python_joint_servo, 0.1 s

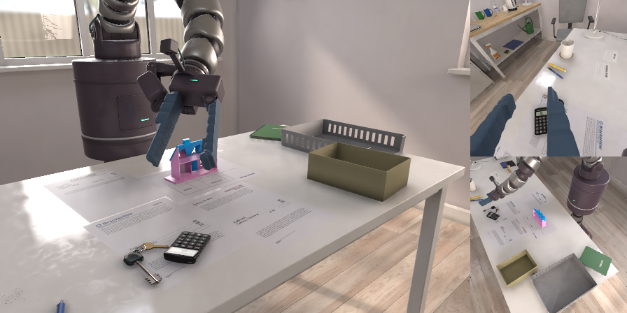R joints 7 22 -4 17 -76 14 -65, 777 -255 187, 42 -67 -62, -82 -57 5, 80. Torso joints 243. Camera 1324 -533 381, -73 60 -31, 64 77 0
arm.servo_j([0.121, 0.392, -0.069, 0.295, -1.324, 0.238, -1.134])
arm.gripper.move(0.080)
torso.move(0.243)

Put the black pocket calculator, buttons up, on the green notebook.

arm.servo_j([0.079, 0.390, -0.033, 0.297, -1.361, 0.238, -1.136])
torso.move(0.230)
